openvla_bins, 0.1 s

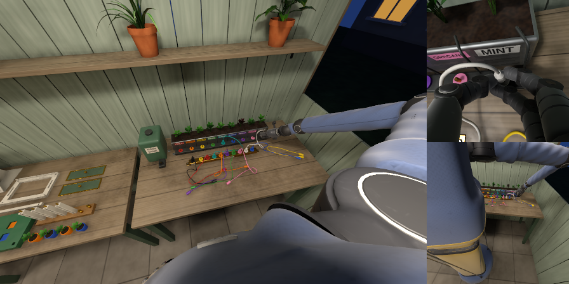R 411 -54 1168, -26 9 96, 97 2 26, 0, tips 0 -12 175, 15 17 178, -15 -3 173. Base. Camera 1736, 0 -66 -75

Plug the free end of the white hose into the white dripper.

128 127 127 128 128 128 0 128 126 128 128 129 128 128 130 128 128 128 128
